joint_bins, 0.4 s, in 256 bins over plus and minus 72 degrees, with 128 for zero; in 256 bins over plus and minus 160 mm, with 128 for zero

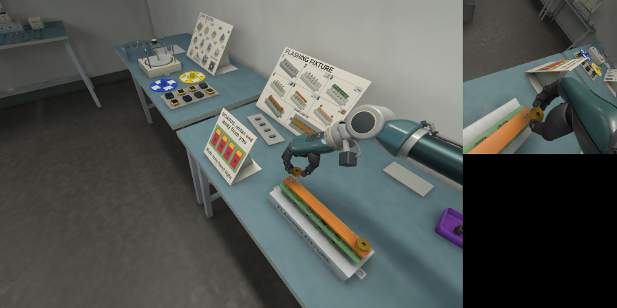R joints 89 31 -94 88 110 -55 -37, 549 34 147, 0 0 -100, 7 100 0, 21, tips 15 28 124, 24 62 125, 7 65 126, -10 43 56, -22 42 51. Torso joints 674. Base. Camera 126 33 598, 63 31 -71, 44 -90 0

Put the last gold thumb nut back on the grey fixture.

122 109 140 94 143 82 59 17 128 129 127 128 128 128 128 128 128 128 128 128 128 128 128 129 128 128 128
